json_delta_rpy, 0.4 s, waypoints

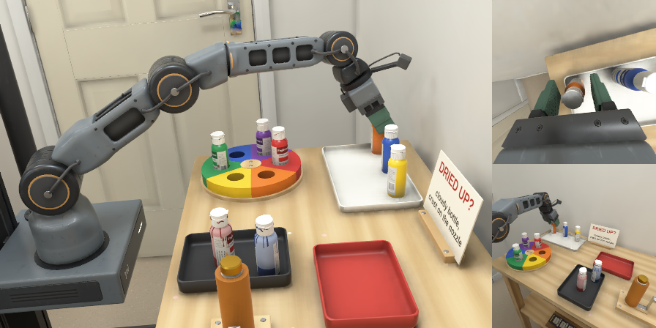R 752 96 80, 50 -5 -86, -9 -100 0, 52. Base. Camera 474 -928 492, -2 90 -43, 100 -2 -9

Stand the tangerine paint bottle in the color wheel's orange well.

{"arm": {"position": {"x": 0.1, "y": 0.1, "z": -8.8}, "rotation": {"roll": 0.0, "pitch": -0.1, "yaw": 0.0}, "grip": 0.30}}
